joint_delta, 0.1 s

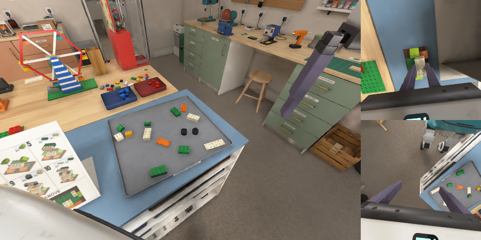R joints 109 36 -73 98 -69 115 -111, 410 -163 1188, 0 0 -100, 0 100 0, 128. L joints 45 109 -93 65 -54 58 -93, 126 764 868, 0 0 -100, -61 -79 0, 30. Torso joints 397. Base. Head 20 45. Camera 146 27 1368, 66 24 -71, 34 -94 0

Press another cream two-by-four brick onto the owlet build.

R501496499497500500501500 L504486482488511489487470 B500500500 E499500
